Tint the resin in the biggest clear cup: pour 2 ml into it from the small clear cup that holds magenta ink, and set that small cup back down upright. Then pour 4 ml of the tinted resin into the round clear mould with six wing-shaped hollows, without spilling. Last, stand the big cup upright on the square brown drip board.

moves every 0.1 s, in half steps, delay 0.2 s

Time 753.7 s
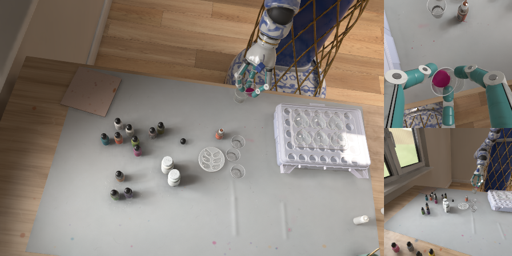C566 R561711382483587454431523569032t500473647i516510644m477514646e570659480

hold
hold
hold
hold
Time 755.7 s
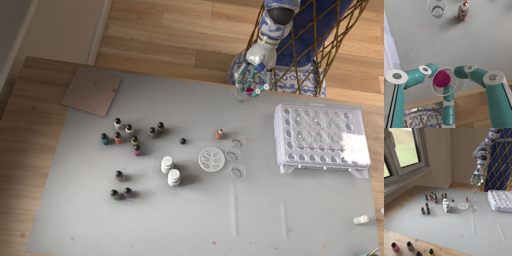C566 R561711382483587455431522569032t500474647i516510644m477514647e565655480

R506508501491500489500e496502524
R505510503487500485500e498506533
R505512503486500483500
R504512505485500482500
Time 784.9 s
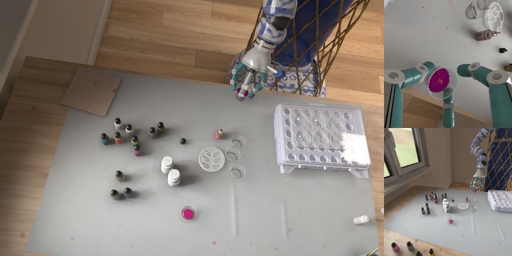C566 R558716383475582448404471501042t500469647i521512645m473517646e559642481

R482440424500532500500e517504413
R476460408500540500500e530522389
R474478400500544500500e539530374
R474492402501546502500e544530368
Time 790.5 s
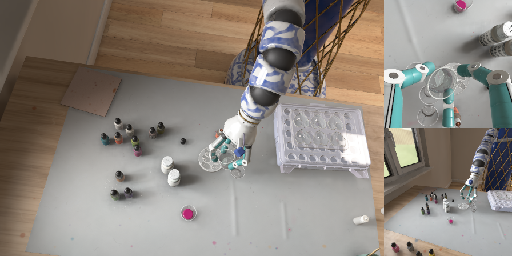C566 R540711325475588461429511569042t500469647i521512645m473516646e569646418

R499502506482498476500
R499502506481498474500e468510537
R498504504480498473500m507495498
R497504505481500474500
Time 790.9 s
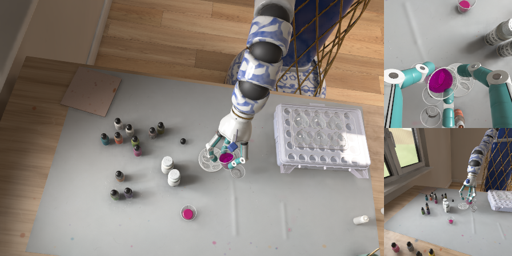C566 R539712325486587453431525568042t500469647i521512645m473516646e566648423

R498506507484500477500
R497502505487500485500
R498502504490500488500
R500502503491500489500
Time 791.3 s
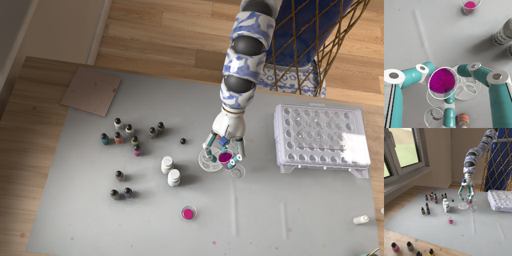C566 R539713326497584445435540565041t500469647i521512645m474518646e562650428

R498502504491500489500
R499500506492500491500
hold
R502496509
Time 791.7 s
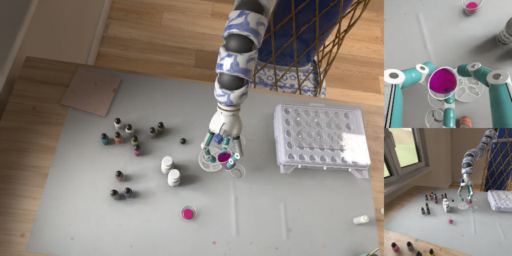C566 R539713326502581441438547563041t500469647i521512645m474518646e560651430

R503494519499500498500
R500494528
R499496530
R495498522
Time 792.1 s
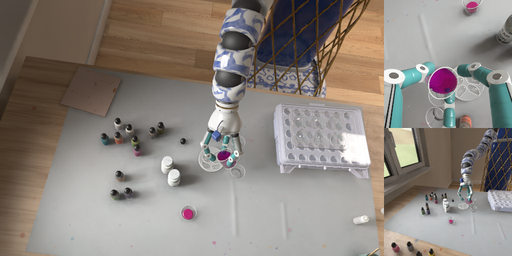C566 R539713328503580440438549562041t500469647i521512645m474518646e560651432

R483496514
R472496507
R471496506
R478496505
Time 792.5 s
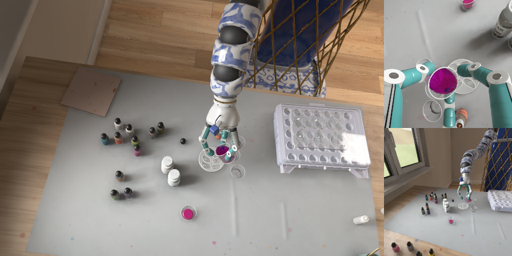C566 R536713331503580440438549562041t500469647i521512645m474518646e559651435

hold
R497498503
R500500500
R501502494
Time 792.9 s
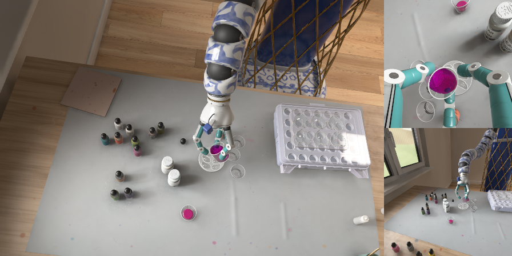C566 R533712331503580440438549562041t500469647i521512645m474518646e557651434

R499504486
R496506477
R496510477
R497510481
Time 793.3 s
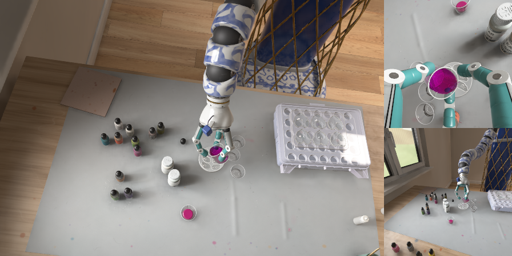C566 R533714329504580440438549562041t500469647i521512645m475518646e557651432

R500508490
R499508496
hold
hold
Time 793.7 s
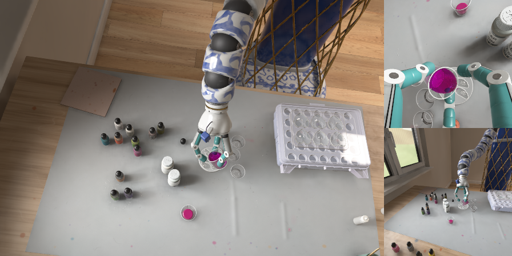C566 R532716327504580440438549562041t500469647i521512645m475518646e557651429

R501500502
hold
hold
R503498500501500502500
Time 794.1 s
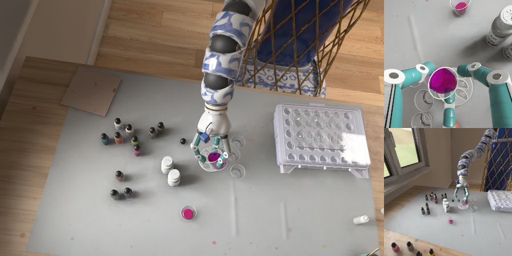C566 R532716327503580440438549562041t500469647i521512645m475518646e557651429

R506498501505500506500
R507500499511500514500
R507500499518500524500
R507500496522500533500e524484467
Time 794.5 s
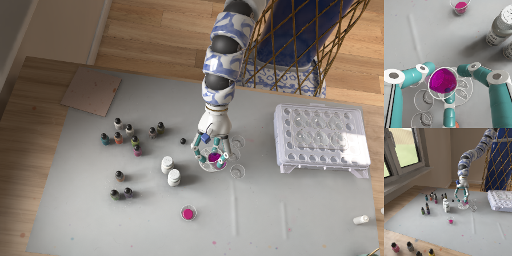C566 R533717327501582442437545563041t500469647i521512645m475518646e558651428

R509500495528500540500e531480459
R509498495529500541500
R509498495530502543500
R506496495529502544500
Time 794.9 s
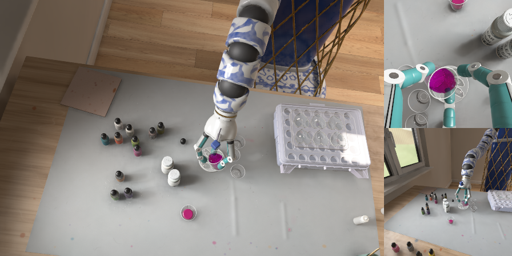C566 R533718326485587454430524567041t500469647i521512645m475518646e562648423

R509498495527500542500
R509500498529500541500
R507502499528500540500
R507500499525502536500
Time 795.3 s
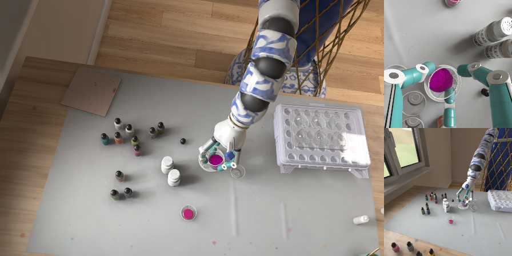C566 R533718326465588467428497569041t500469647i521512645m475518646e570646414

R506500501520502530500
R506498501516502523500
R503498503513500515500
R503496500506500508500
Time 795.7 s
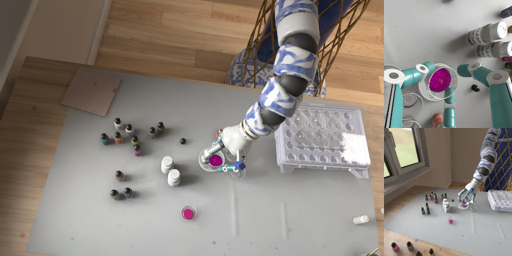C566 R534718326450584477430477568041t500469647i521512645m475518646e578646406

R503496500
hold
hold
hold
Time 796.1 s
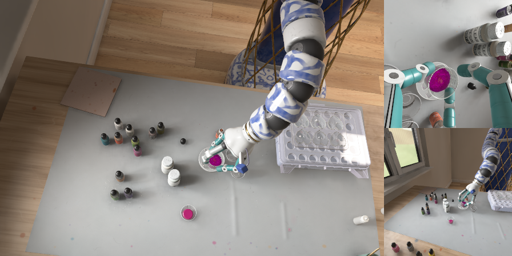C566 R534718326447583480431472567041t500469647i521512645m475518646e580645404

hold
hold
hold
hold
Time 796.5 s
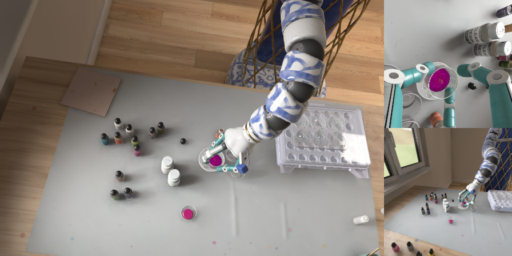C566 R534718326447583480431472567041t500469647i521512645m475518646e580645404

hold
hold
hold
hold
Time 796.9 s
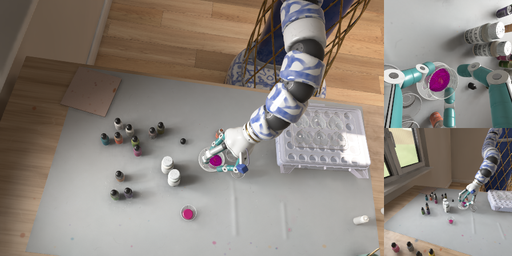C566 R534718326447583480431473567041t500469647i521512645m475518646e580645404

hold
hold
hold
hold
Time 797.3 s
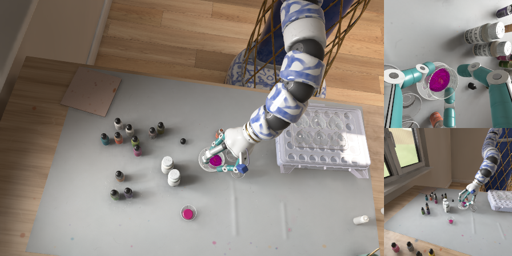C566 R534718326447583480431473567041t500469647i521512645m475518646e580645404

R502496499496500495500
R501496494491500489500
R499494493486500483500
R496494493482500478500
